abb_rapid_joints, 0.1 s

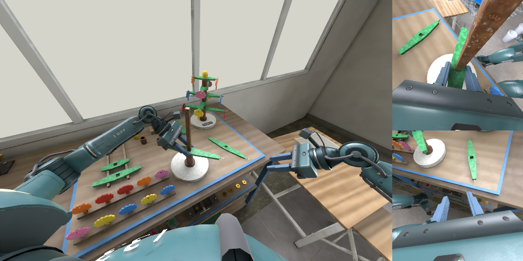R joints 31 58 -33 109 -88 64 -39, 461 -200 121, 25 66 -71, 94 -35 0, 42. L joints 44 43 -42 96 -80 78 -60, 461 124 121, -6 -74 -67, -100 8 0, 34. Torso joints 389. Base. Camera 112 18 527, 75 16 -64, 21 -98 0
T_ROB_R: MoveAbsJ [30.9,58.1,-33.0,108.9,-88.1,64.1,-39.5], vmax, fine, tool0;
T_ROB_R: g_MoveTo 42.4;
T_ROB_L: MoveAbsJ [43.5,43.3,-42.5,95.7,-80.4,77.6,-59.5], vmax, fine, tool0;
T_ROB_L: g_MoveTo 33.7;
Set_torso [388.9];
Set_base [0.0,0.0,0.0];

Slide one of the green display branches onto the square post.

T_ROB_L: MoveAbsJ [43.4,43.4,-42.5,95.7,-80.4,77.6,-59.6], vmax, fine, tool0;
T_ROB_L: g_MoveTo 45.5;
Set_base [0.1,-0.1,0.0];
